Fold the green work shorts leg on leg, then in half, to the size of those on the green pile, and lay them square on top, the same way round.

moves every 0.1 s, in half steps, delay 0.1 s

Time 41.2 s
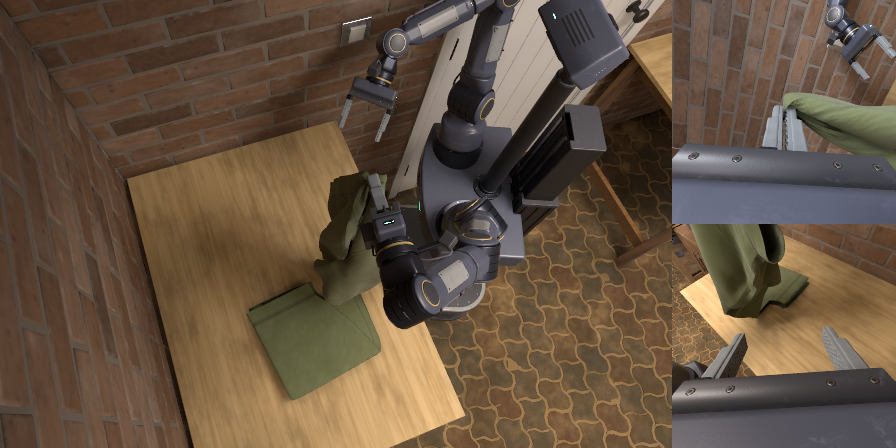C567 R529776429469557424408500538088e616728509 L526698356478508597520598496003e585744337

hold
hold
hold
hold
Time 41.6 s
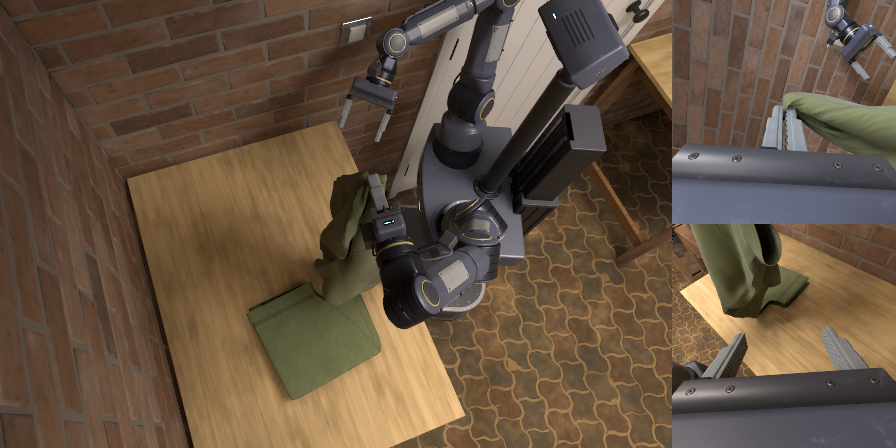C567 R529776429469557424408500538088e616728509 L526698356478508597520598496003e585744337

hold
hold
hold
R501494489498496501493
R496488476496490501481
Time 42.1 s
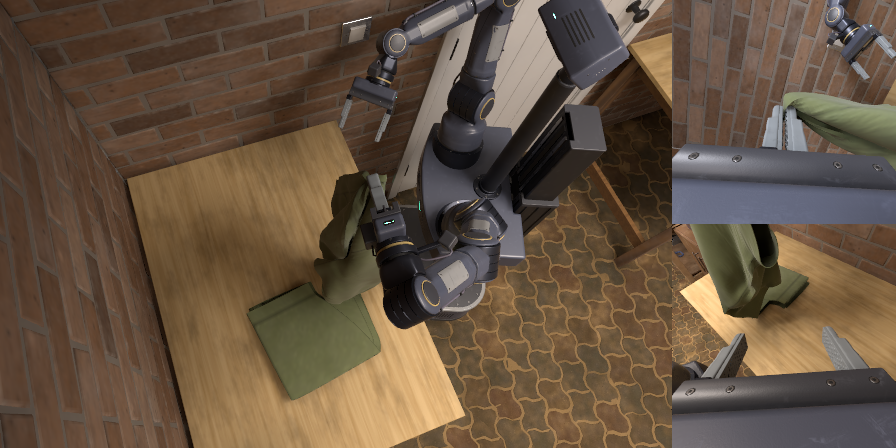C567 R529776429469557424407500538088e615728509 L526698356478508597520598496003e585744337

R493484465494486502500
R493482460494482502473
R493478454492480502500
R492476450492480502487
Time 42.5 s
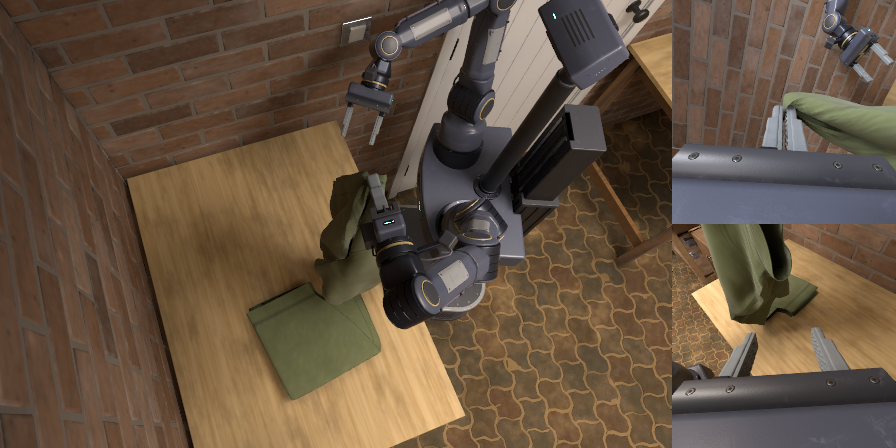C567 R527772419479553418403501525056e608727503 L526698356478508597520598496003e585744337

R491478448492480502500
R492478450492480502489
R493478454492480502500e458502461
R495480458492482501492e462504462
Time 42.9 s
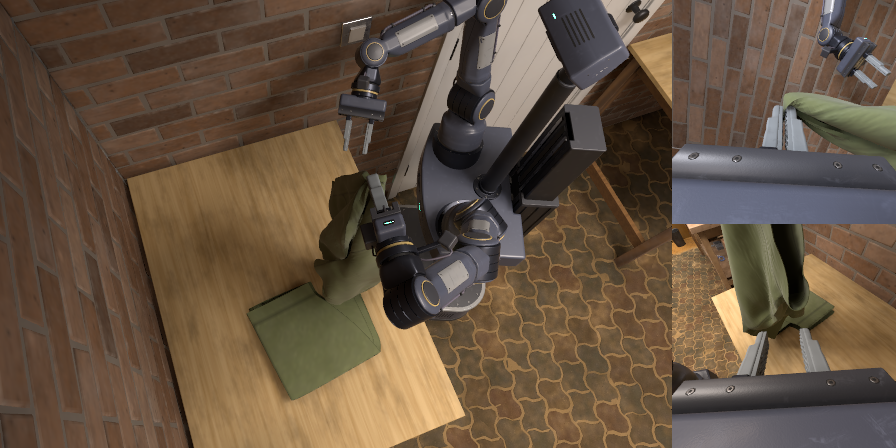C567 R525768409490549413401500512032e599727495 L526698356478508597520598496003e585744337

R495482466494484502500
R496486474494488502500
R500490487496494501500
hold
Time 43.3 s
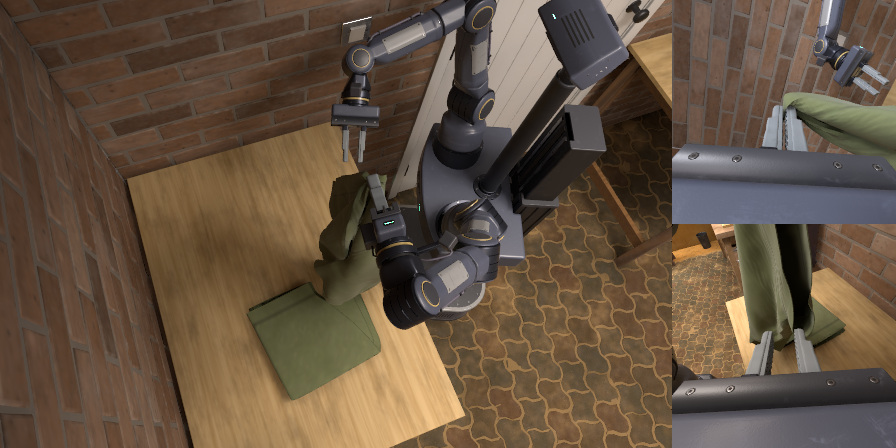C567 R524765401499545411400500501024e594728490 L526698356478508597520598496003e585744337

R503498503
hold
hold
hold
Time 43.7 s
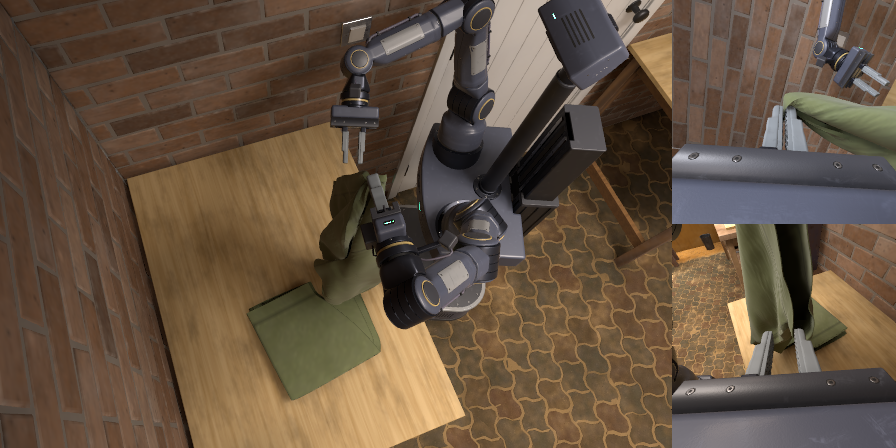C567 R524765401499545411400500501024e594728490 L526698356478508597520598496003e585744337

R503498501
hold
R503498501
R499500496
R496502489
R496504482
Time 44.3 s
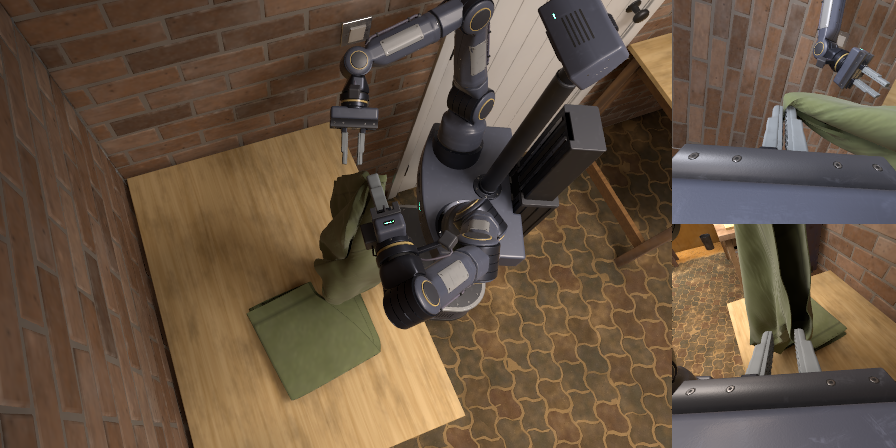C567 R523765400499545411400500501024e593728489 L526698356478508597520598496003e585744337

R497506478
R499506477
R500508475
R500510475
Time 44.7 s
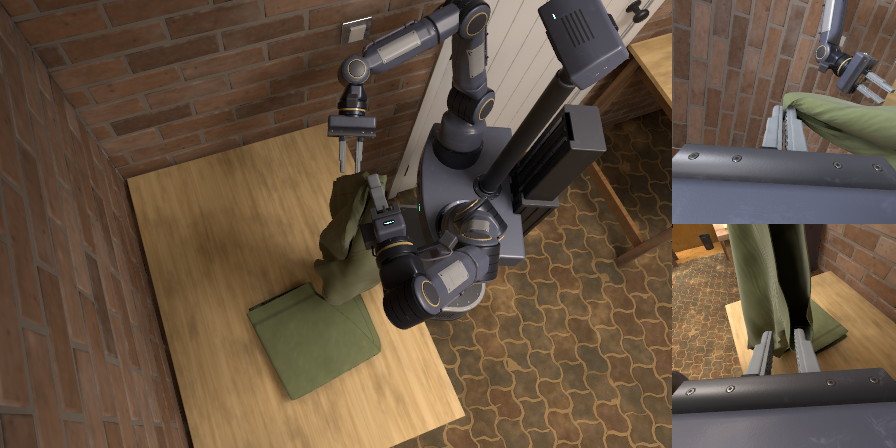C567 R522767394499545411400500501024e590729486 L526698356478508597520598496003e585744337

R503512476
R503512478
R504512480
R503510484
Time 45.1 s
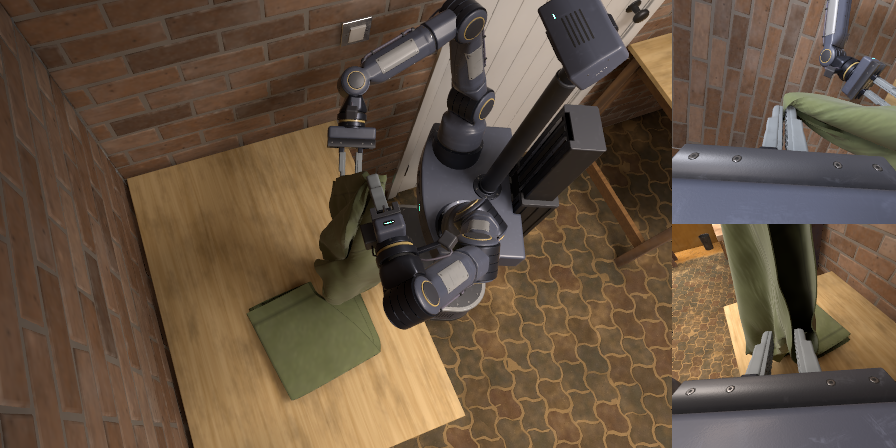C567 R523770389499545411400500501024e588730483 L526698356478508597520598496003e585744337

R503508489
R503504495
hold
hold
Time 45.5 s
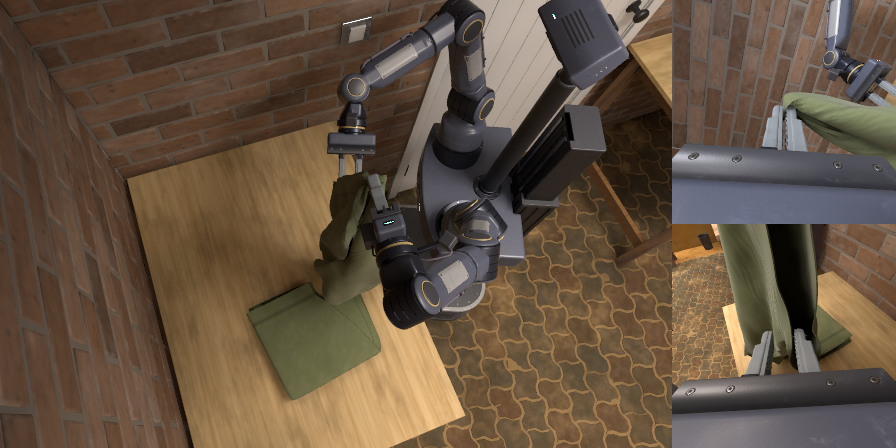C567 R523771387499545411400500501024e588730482 L526698356478508597520598496003e585744337

R503496501500500500487
hold
hold
hold
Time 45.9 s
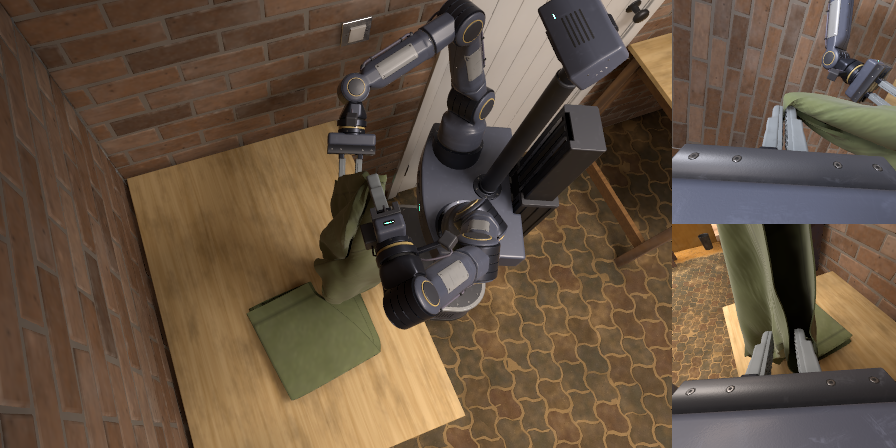C567 R523771387499546411400500501011e588730482 L526698356478508597520598496003e585744337

hold
hold
R503498503500500500489
hold
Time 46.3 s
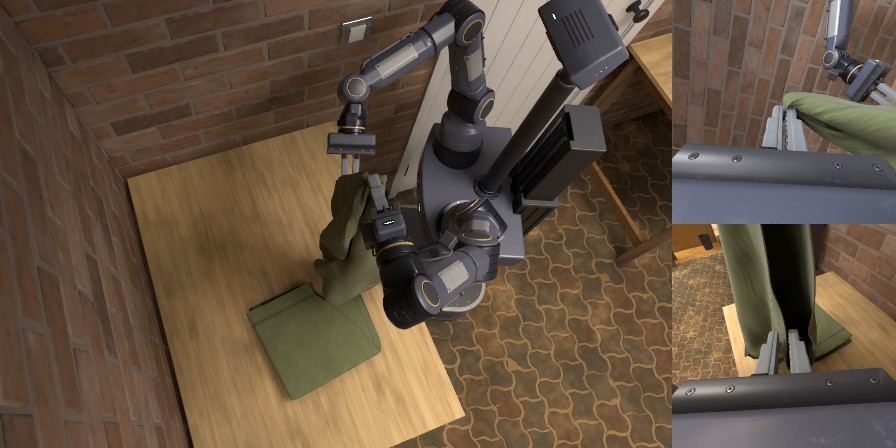C567 R523771387499546411400500501002e588730482 L526698356478508597520598496003e585744337

hold
hold
hold
hold
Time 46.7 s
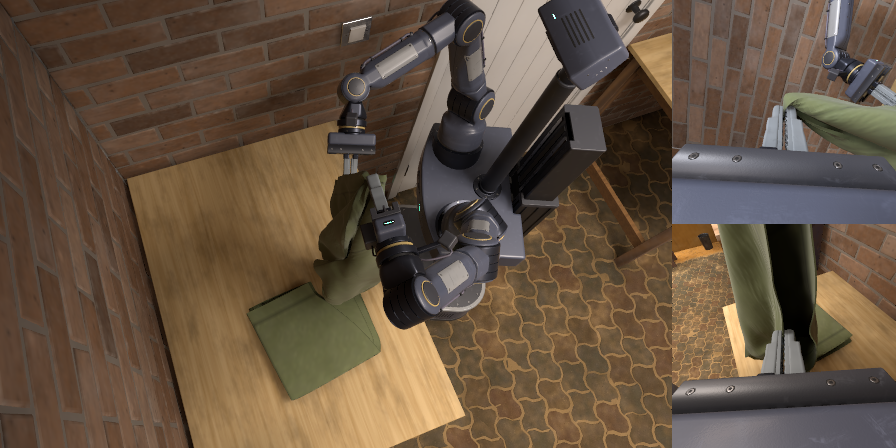C567 R523771387499546411400500501002e588730482 L526698356478508597520598496003e585744337

hold
hold
hold
hold
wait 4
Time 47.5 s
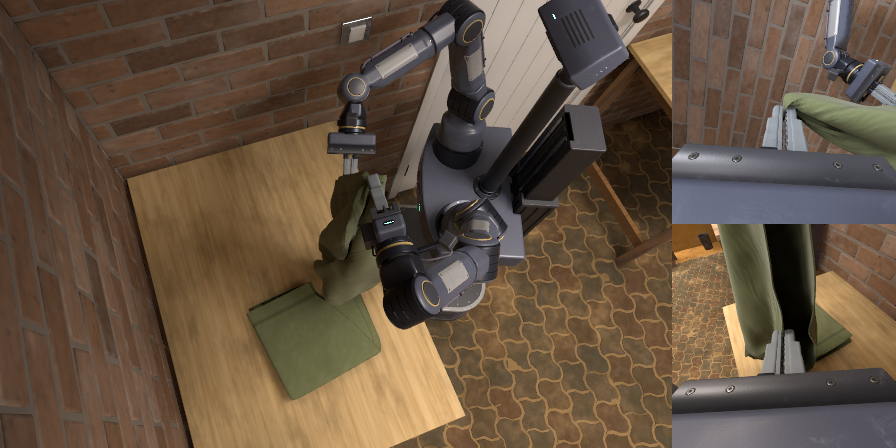C567 R523771387499546411400500501002e588730482 L526698356478508597520598496003e585744337

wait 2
R500494506501500502500 L502498506500498500500
R495490512504502505500 L500500506499492498500
R493488517505502509500 L500502506497488499500
R493486517505502509500 L502502508496486499500
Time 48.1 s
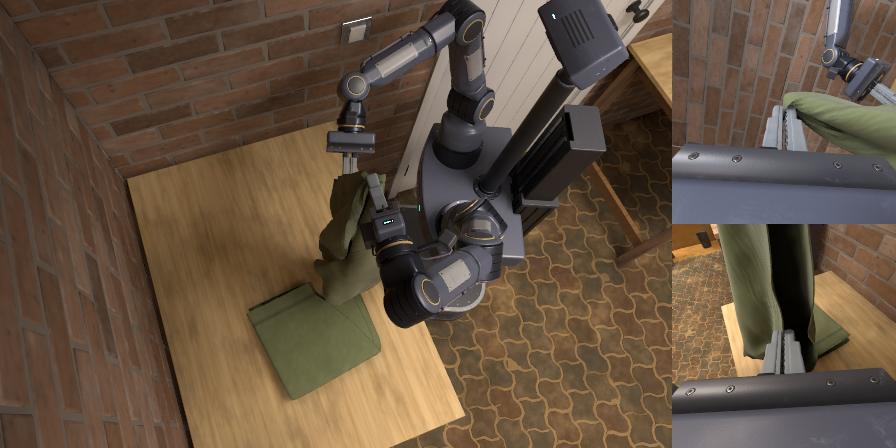C567 R521770388497547412400497502002e589730482 L525698357474509596522598497003e590742337

R491484518508502510500 L499504509497486499500
R489484518508502510500 L496504508497486497500
R490484520508502510500 L498504507495484497500
R488482521508504512500 L496506508495482497500
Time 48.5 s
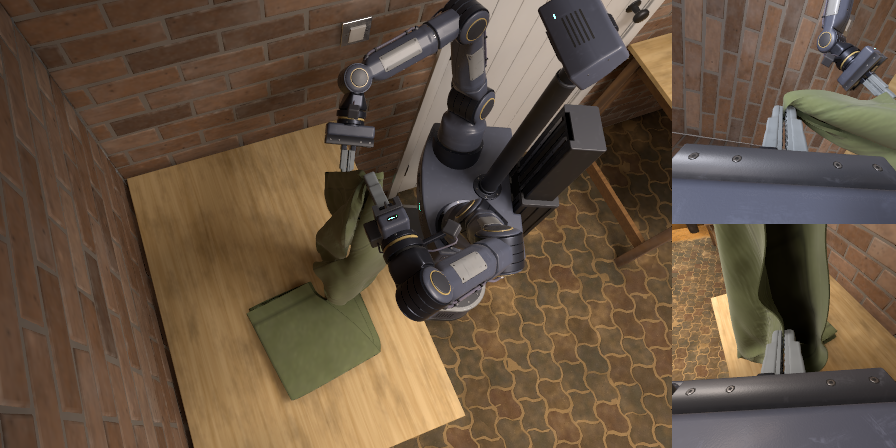C567 R519767391493551414401490503002e590729483 L524700358465512593524597496003e599737340

R488478523509504514500 L497506509497480497500
R487478523509504514500 L497506509497480497500
R483478526511504513500 L496506508495480497500
R483478526511504513500 L496506508494480496500
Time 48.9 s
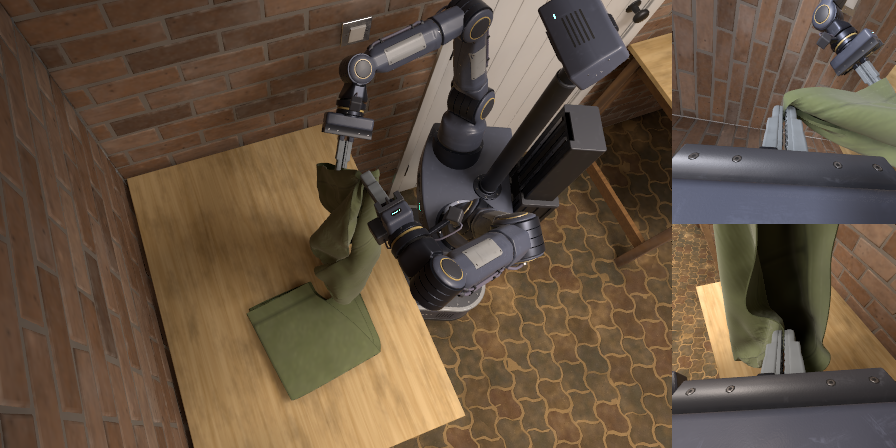C567 R515763396485556418402480505002e593728483 L523702359452516586527596497003e607732347

R485478526509504516500 L496506508494478496500
R485476526509502516500 L497508509494478496500
R483474526511502515500 L499508509495478497500
R482476529511504515500 L496508508495476497500
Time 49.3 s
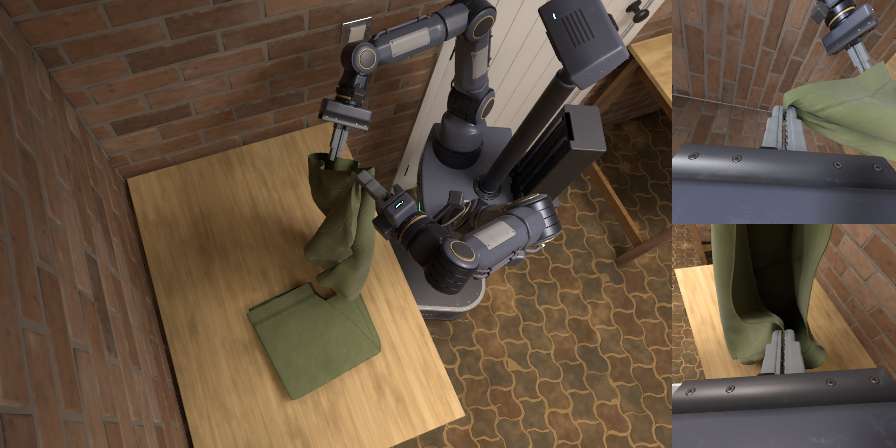C567 R511758401477560423405469505002e594728483 L521704361439522577531595497003e614729356

R482474529512506517500 L496508508494476496500
R482472529512504517500 L497508509492476496500e522488549
R482472529512504517500 L496508508492476496500e521488552
R481474532512504517500 L496508508494474496500
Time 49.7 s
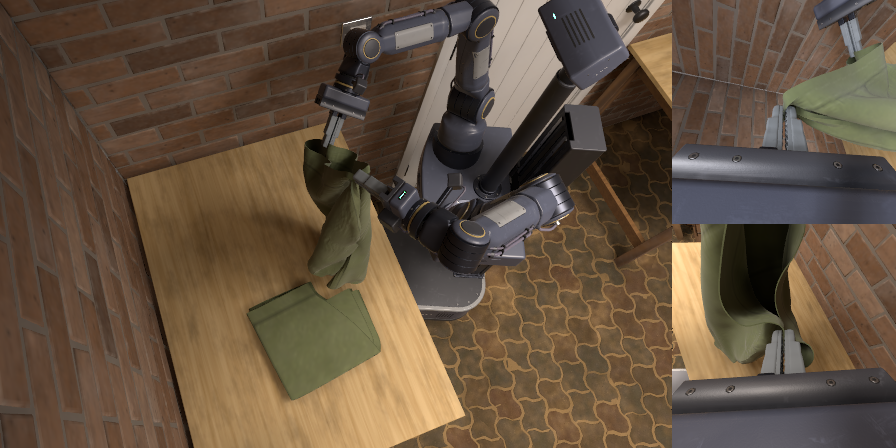C567 R506752408466563431410456504002e596727483 L519706362426528561534594499003e619726367

R482472529512504517500 L498506507494476496500
R482472529512504517500e508498491 L498508507494476496500
R482472529512504517500 L498508507494474496500
R480472530512506517500 L498508507494474496500
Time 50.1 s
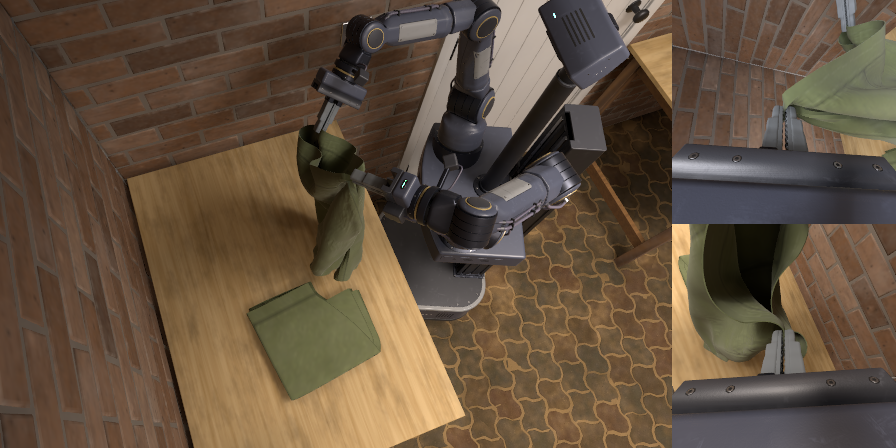C567 R502747413457564437416446502002e597727482 L518708363418532548537593501003e624725377

R481472532512506517500 L498508507494476496500
R482472529512504517500 L497508505494476496500
R482472529512504517500 L497508505492474496500
R484472528510504518500 L500508506494476496500e502504556
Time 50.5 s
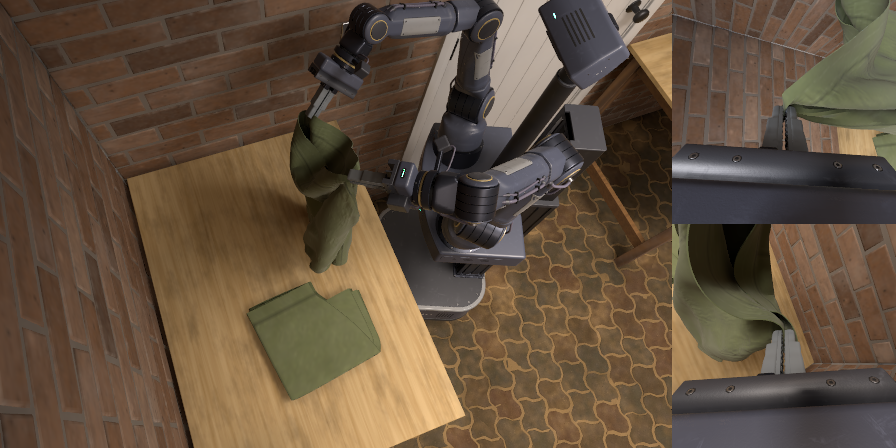C567 R497741419447563444424435500002e597727482 L517711364412537530540592504003e626725388

R484470528510504518500 L502508506494476496500e497506556
R482470529512504517500 L499508504494476496500e497508554
R484472528511504515500 L499508504495476497500e496508552
R483472526511504515500 L499508504495478497500e493510551
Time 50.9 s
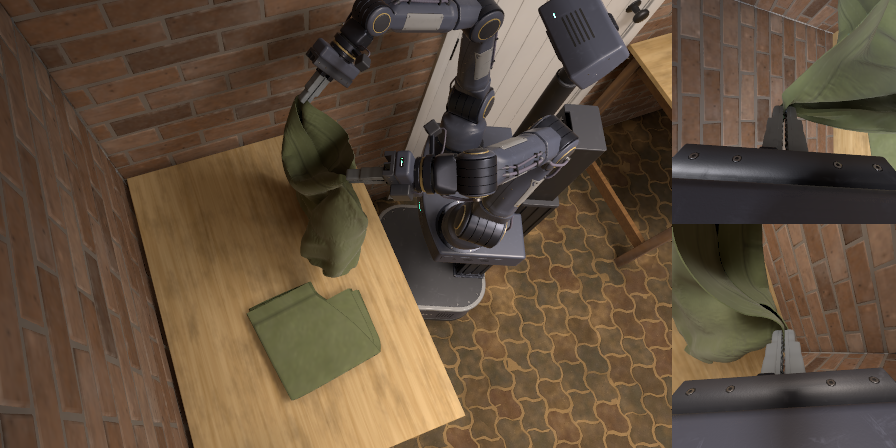C567 R492735426436560451433426496002e598727482 L516713365409541510542590508003e625726400

R485474526511504515500 L502506506494480496500e490510547
R485476524509504516500 L501506504494480496500
R485476524509504514500 L501506504495480497500
R487476523509504514500 L501506504495480497500
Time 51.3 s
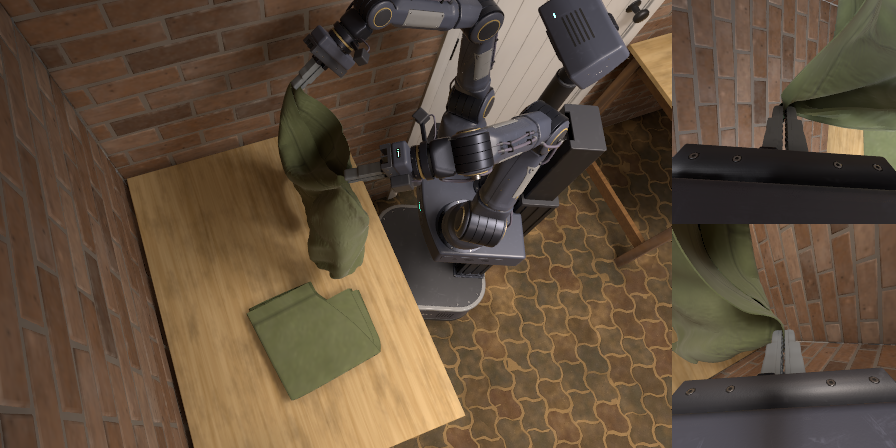C567 R489730430430556457441420492002e598727481 L516715366410544496543589511003e623729409

R488476521509502514500 L503504503495480497500
R490476520508502512500 L503504503497482497500
R490478520508504512500 L503504503497484497500
R489480518508504512500 L501504502497484497500
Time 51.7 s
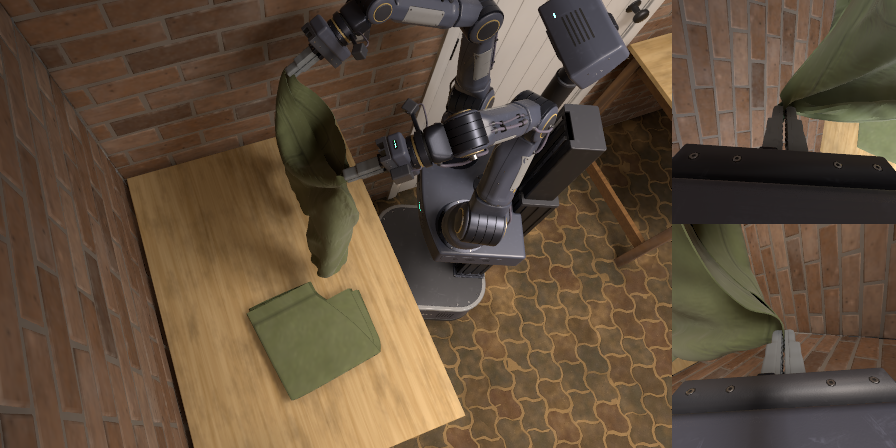C567 R485726435424552462448416488002e598727481 L515716366413546482544589514003e619732417

R490482516508502510500 L503504501497486497500
R492482515507502508500 L503504503495488497500
R494484513505502509500 L503504503497488499500e482514529
R495486510504502507500 L503502501497490499500
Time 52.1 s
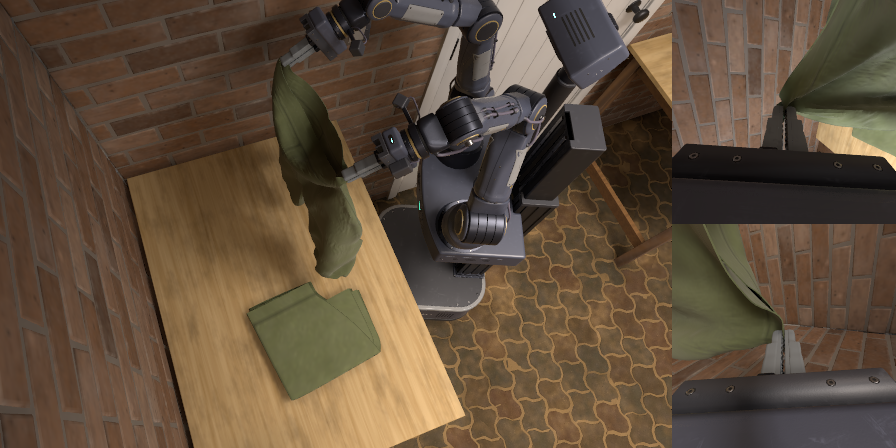C567 R483722438420549466454413484002e597727481 L515718367416547472544588516003e615734423

R498490507504500505500
L504498499500498500500
hold
hold
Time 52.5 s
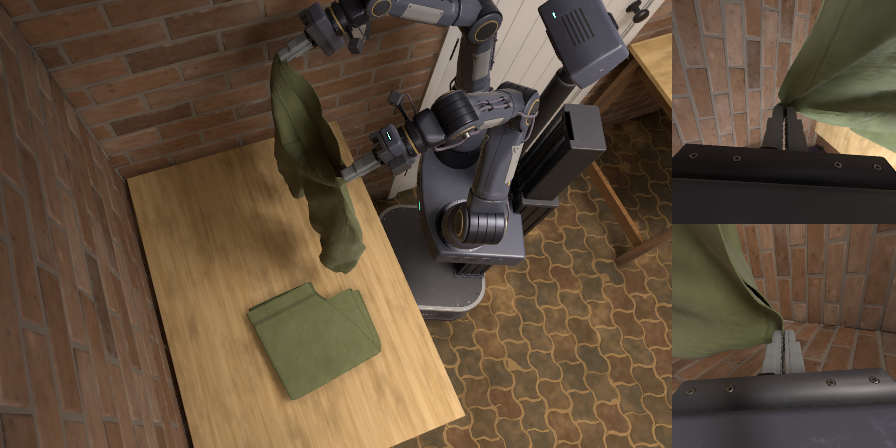C567 R482721440418547467456412482002e597727481 L515718367418547468544588517003e614735425

hold
hold
R504498499
R503498497
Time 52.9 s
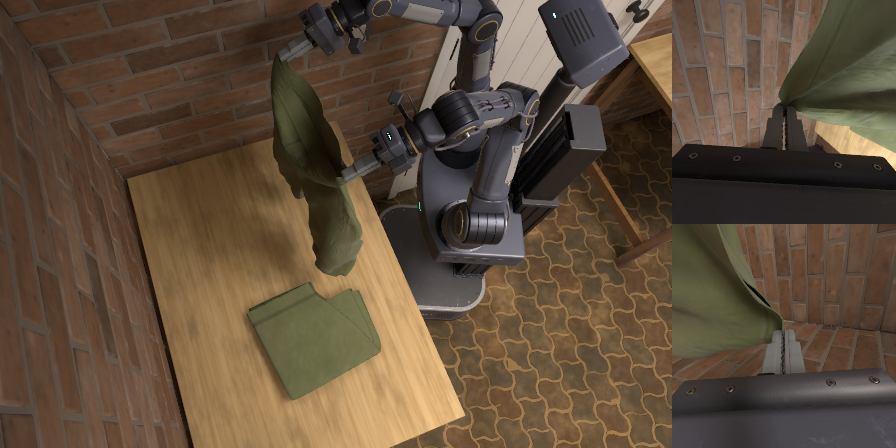C567 R482721440418547467456412483002e597727481 L515718367418547468544588517003e614735425

hold
hold
hold
hold
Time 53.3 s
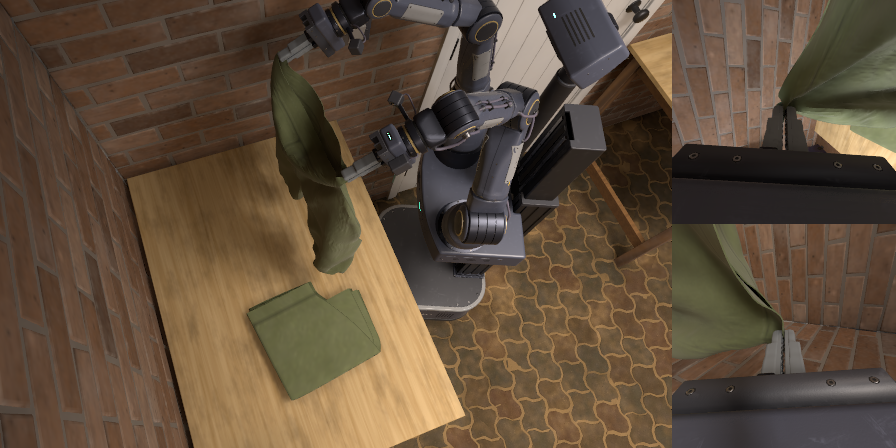C567 R482721439418547467456412483002e597727481 L515718367418547468544588517003e614735425

hold
hold
hold
hold
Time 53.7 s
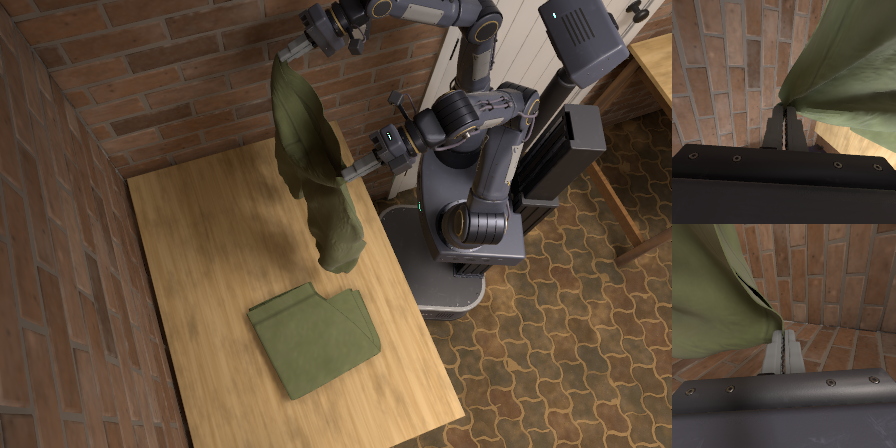C567 R482721439418547467456412483002e597727481 L515718367418547468544588517003e614735425

hold
hold
hold
hold
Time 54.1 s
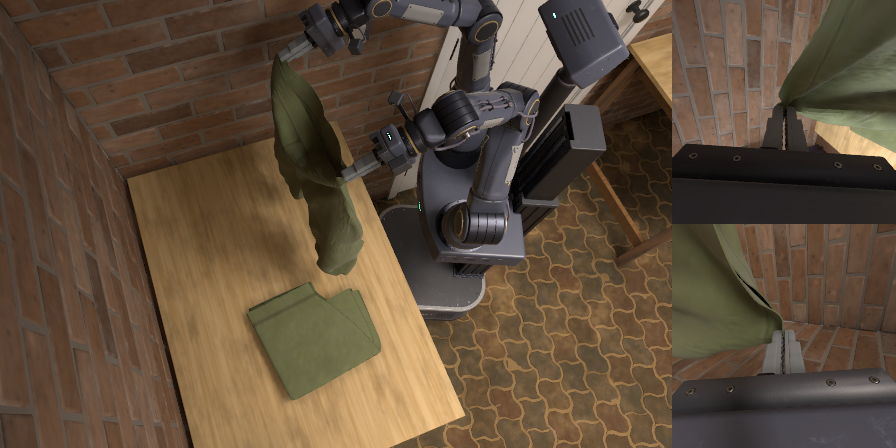C567 R482721439418547467456412483002e597727481 L515718367418547468544588517003e614735425

hold
hold
hold
hold
